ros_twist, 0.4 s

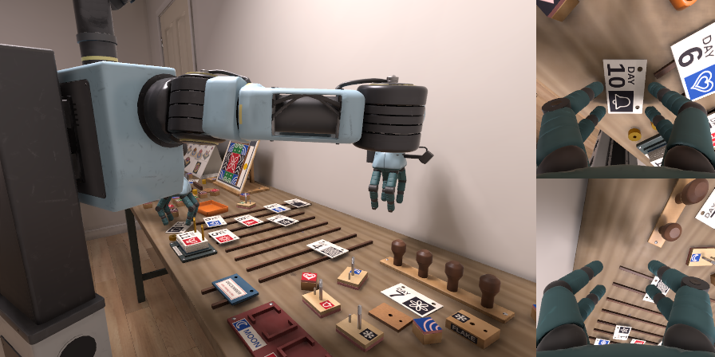R 485 -418 126, 0 0 -100, -100 3 0, 55, tips 19 -36 131, 19 36 131, -19 36 131, -19 -36 131. L 318 158 31, 0 0 -100, 46 -89 0, 54, tips 19 35 131, 19 -35 131, -19 -35 131, -19 35 131. Base. Camera -281 -607 357, 80 56 -22, 57 -82 -4

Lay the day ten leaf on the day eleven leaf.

right_twist: {linear: {x: 0.000, y: 0.000, z: 0.000}, angular: {x: 0.00, y: 0.00, z: 0.00}}
right_gripper: {position: 0.056}
right_thumb: {thumb_x: 0.000, thumb_y: 0.000, thumb_z: 0.000}
right_index: {index_x: 0.000, index_y: 0.000, index_z: 0.000}
right_middle: {middle_x: 0.000, middle_y: 0.000, middle_z: 0.000}
right_ring: {ring_x: 0.000, ring_y: 0.000, ring_z: 0.000}
left_twist: {linear: {x: 0.001, y: 0.001, z: -0.019}, angular: {x: 0.00, y: 0.00, z: 0.00}}
left_gripper: {position: 0.031}
left_thumb: {thumb_x: 0.000, thumb_y: -0.031, thumb_z: 0.000}
left_index: {index_x: 0.000, index_y: 0.032, index_z: 0.000}
left_middle: {middle_x: 0.000, middle_y: 0.032, middle_z: 0.000}
left_ring: {ring_x: 0.000, ring_y: -0.032, ring_z: 0.000}
cmd_vel: {linear: {x: 0.000, y: 0.000}, angular: {z: 0.000}}
